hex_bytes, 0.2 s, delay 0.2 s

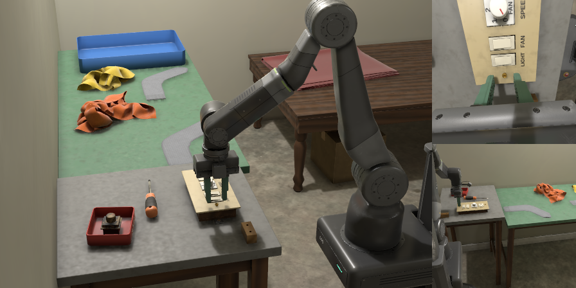R -8 893 1450, 0 100 0, 97 0 23, 32. Base. Camera 960, 0 45 89, 100 1 0

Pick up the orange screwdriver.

8CC72D7CB7D682236172D800800800
